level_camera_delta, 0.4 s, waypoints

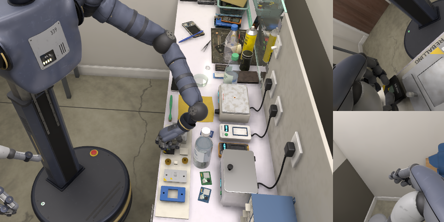R -290 597 350, 83 54 -13, -13 -3 -99, 96, tips 15 -12 123, 21 106 124, 4 106 125, -13 107 122, -28 104 102. L 12 1077 777, -2 96 -27, 100 1 -5, 6, tips 17 -31 107, 18 -61 108, 7 -43 71, -10 -40 63, -21 -39 57. Base. Camera 1097, 0 74 68, 100 -1 0

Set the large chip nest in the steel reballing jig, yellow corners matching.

R500500500 L500454499519500498499t500499500i499499500m500500502r500500502l500500503 B500500500
